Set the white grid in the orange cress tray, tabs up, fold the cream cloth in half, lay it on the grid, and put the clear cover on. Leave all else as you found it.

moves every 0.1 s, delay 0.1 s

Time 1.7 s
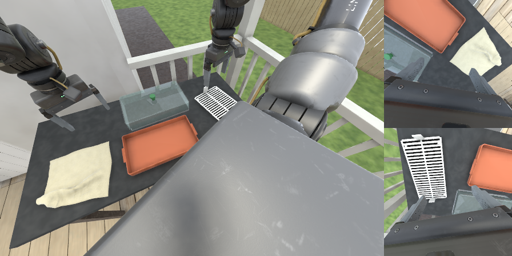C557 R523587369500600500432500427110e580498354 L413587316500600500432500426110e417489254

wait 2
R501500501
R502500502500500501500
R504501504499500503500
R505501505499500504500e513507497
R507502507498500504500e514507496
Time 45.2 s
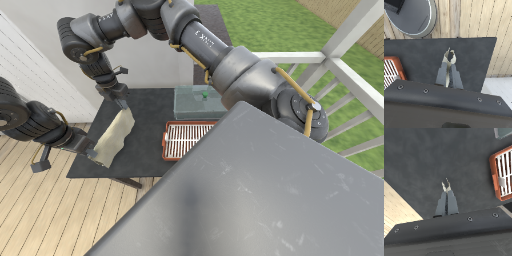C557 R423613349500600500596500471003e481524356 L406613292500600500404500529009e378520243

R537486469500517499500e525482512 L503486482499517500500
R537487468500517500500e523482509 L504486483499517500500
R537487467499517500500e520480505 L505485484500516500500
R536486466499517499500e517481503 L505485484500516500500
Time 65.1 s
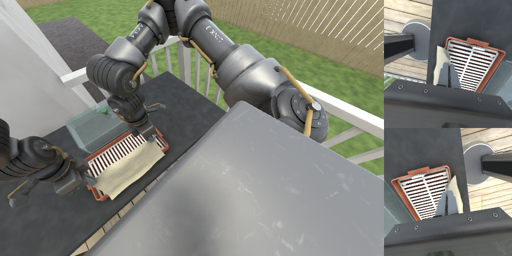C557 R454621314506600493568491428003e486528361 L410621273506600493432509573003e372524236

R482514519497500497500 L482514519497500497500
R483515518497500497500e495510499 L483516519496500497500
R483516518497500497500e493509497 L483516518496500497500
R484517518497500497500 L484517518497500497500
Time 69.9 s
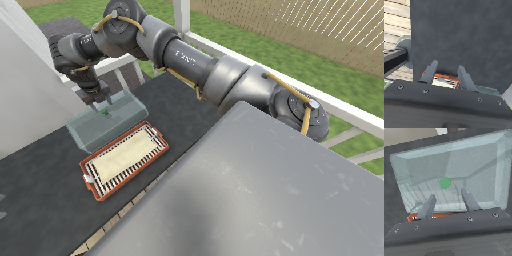C557 R386620359474596510555506584061e463534340 L358608249502600498432503573050e362517192

R487497506507485503500 L492493486
R493498503504492502500 L496496493500500501500
R497500502502497501500 L498498497
hold
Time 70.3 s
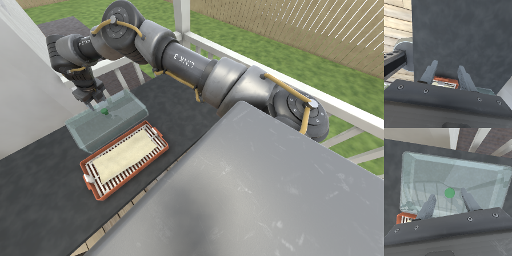C557 R381618361469594512538500593061e463535339 L355606244500600500431500573050e362516187

hold
hold
R501503500
R501508500
R500514500
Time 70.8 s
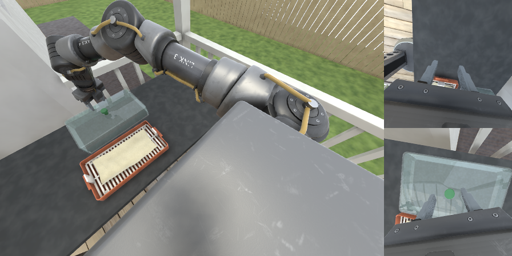C557 R381619361468594513538500593061e463536340 L355606244500600500431500573050e362516187

R500519500
R500522500
R500524500e498521502
R500520500e499519500 Le501497500
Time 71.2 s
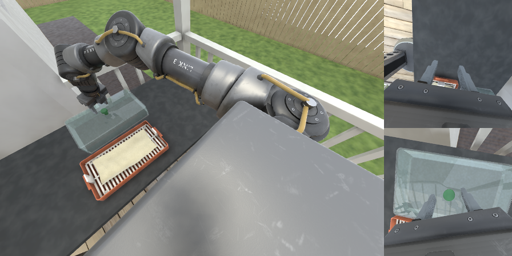C557 R381627361469594513538500593061e462543339 L355606244500600500431500573050e362516187

R501516500e499514499
R500510501e498508499
R500507500
hold
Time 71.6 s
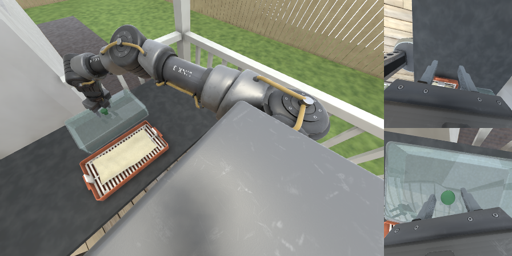C557 R381633361469594513538500593061e461547339 L355606244500600499431500573050e362515187

hold
hold
R501500500500500500460
R500500500500500500460
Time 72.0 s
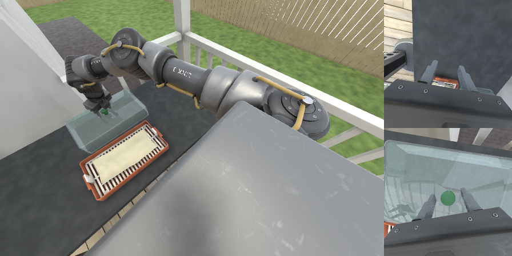C557 R381633361469594513538500593059e461547339 L355606244500600500431500573050e362515187

R500500500500500500460
R500500500500500500460
R500500500500500500468
hold
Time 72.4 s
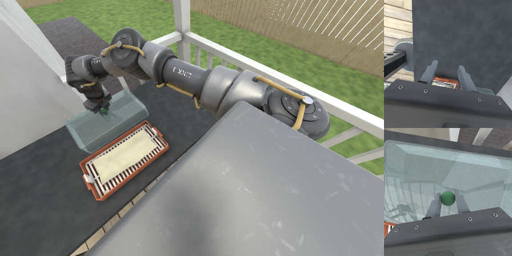C557 R381633361469594513538500593032e461547339 L355606244500600500431500573050e362515187

R501498500
R501495500
R500489500
R500481500
R500474499
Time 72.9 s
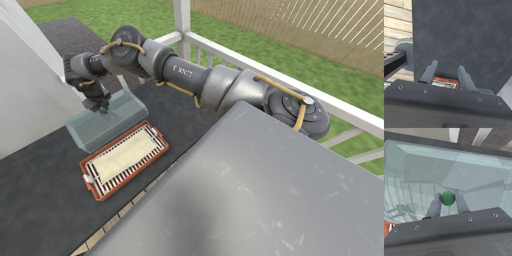C557 R381630361469594513538500593032e462545339 L355606244500600500431500573050e362515187

R500469500
R500470499
R500472500
R501478500
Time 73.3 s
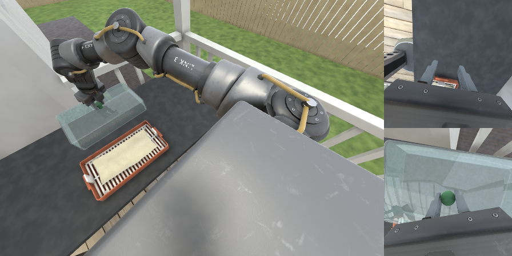C557 R381619361469594513538500593032e463537340 L355606244500600500431500573050e362515187

R501484500
R500490500
hold
hold
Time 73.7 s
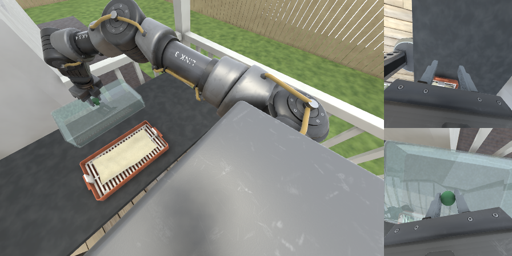C557 R381614361469594513538500593032e463534339 L355606244500600500431500573050e362515187

hold
R504500495
R508499489
R515498480
R520498472
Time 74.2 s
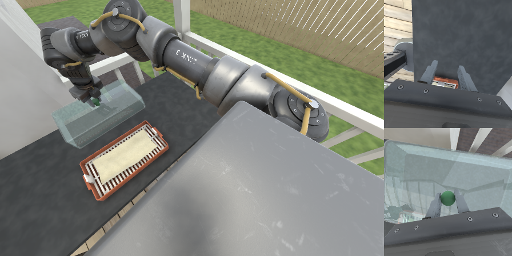C557 R383615358469594513538500593032e466532342 L355606244500600500431500573050e362515187

R526499463500501500500
R530499458
R531499456
R532500455
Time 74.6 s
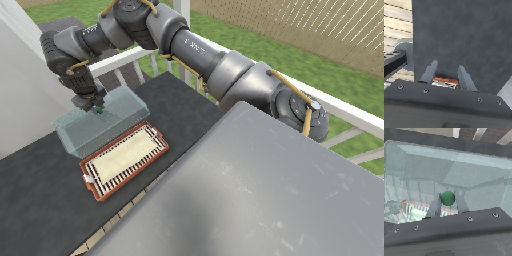C557 R393614344468594514539500592032e472527348 L355606244500600500431500573050e362515187

R532500455499501499500
R532500455e502489498
R532500455
R532500455
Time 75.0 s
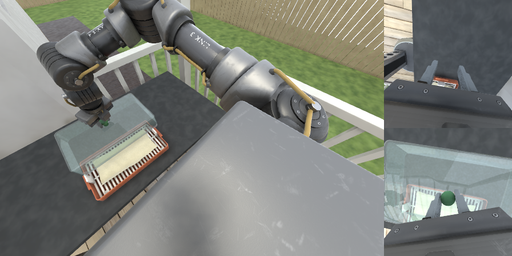C557 R406614326469594514540500592032e473524348 L355606244500600500431500573050e362515187

R529500459500500500500
R524500465500501500500
R518500475
R511500484
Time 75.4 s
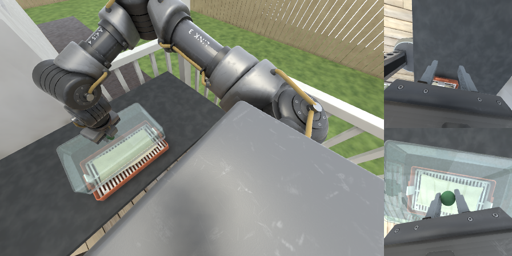C557 R417614311468594514541500591032e470522344 L355606244500600500431500573050e362515187

R505500493
R502500498
hold
hold
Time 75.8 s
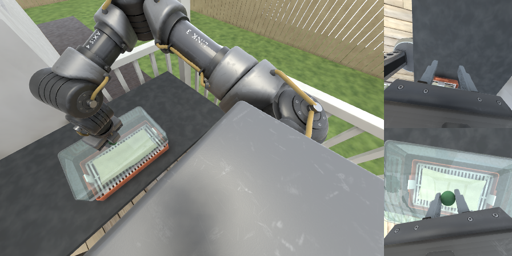C557 R419615308469594514541500591032e470522344 L355606244500600500431500573050e362515187

hold
R500500499
R500503499
R500507499
R501510499
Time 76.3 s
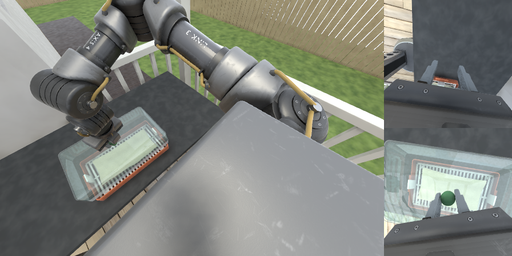C557 R419616308469594514541500591032e469523344 L355606244500600500431500573050e362515187

R501513499
R500515499
R500515499
R500514500
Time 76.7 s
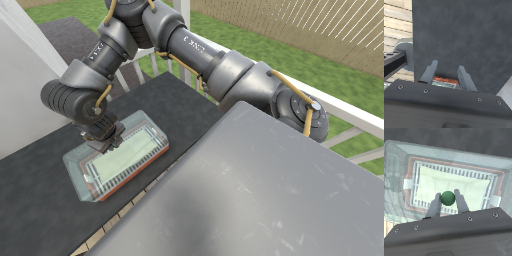C557 R419622307469594514541500591032e468528343 L355606244500600500431500573050e362515187

R501511500
R501507500
R501504500
R500503500
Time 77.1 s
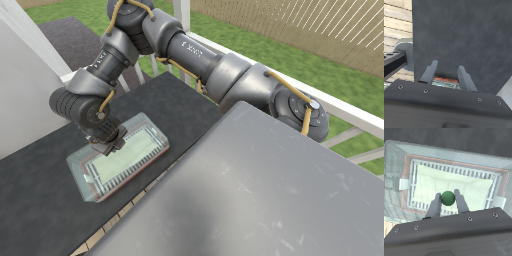C557 R419625307469594514541500591032e467531344 L355606244500600500431500573050e362515187

hold
hold
hold
R500503500500500499533
hold
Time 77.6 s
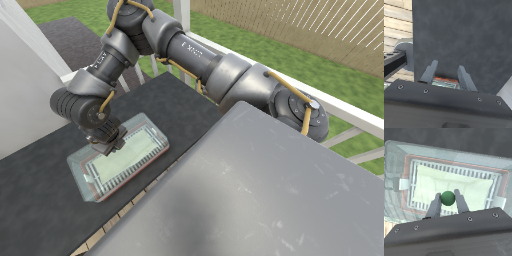C557 R418625307469594514541500591032e467531344 L355606244500600500431500573050e362515187

hold
L500500500
R501499500
hold
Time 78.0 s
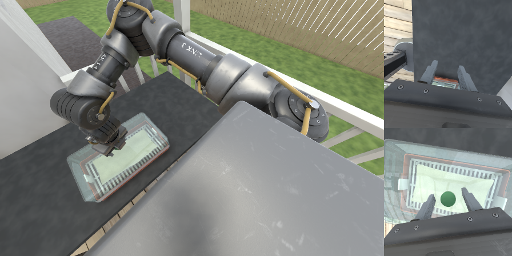C557 R419626307469594514541500591065e467531343 L355606244500600500431500573050e362515187

R501497500
R500494500e501493499
R500488500e503488500
R500481500e505484501
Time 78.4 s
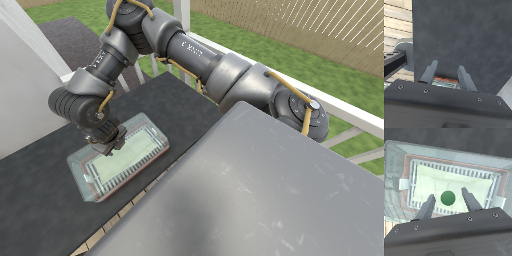C557 R419624307469594514541500591065e467529343 L355606244500600500431500573050e362515187

R502474502e508479502
R504469504e511475503
R509466509e518473509
R515466516e525473514
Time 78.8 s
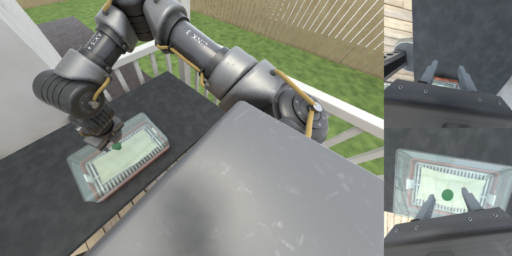C557 R420612309469594514541500591065e471520345 L355606244500600500431500573050e362515187

R520468522e531475519
R523471525e534479521
R521478522e530484518
R515485516500500500500
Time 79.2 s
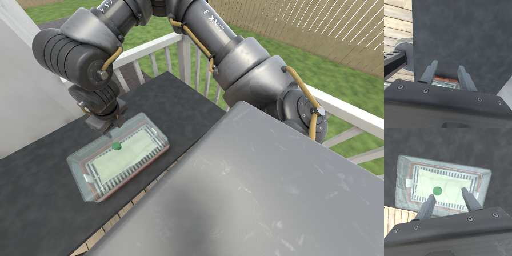C557 R428600318469594514541500591065e484511352 L355606244500600500431500573050e362515187

R508492509
R503497503
hold
hold
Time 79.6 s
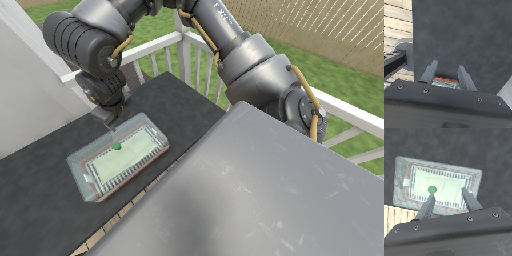C557 R431598320469594514541500591065e487509354 L355606244500600500431500573050e362515187

hold
hold
hold
hold
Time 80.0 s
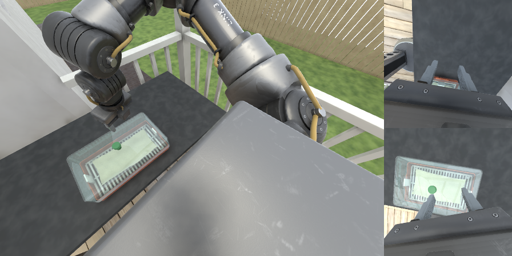C557 R431598320469594514541500591065e487509354 L355606244500600500431500573050e362515187

hold
hold
hold
hold
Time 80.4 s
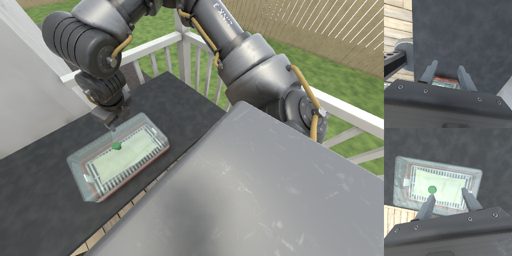C557 R431598320469594514541500591065e487509354 L355606244500600500431500573050e362515187

done
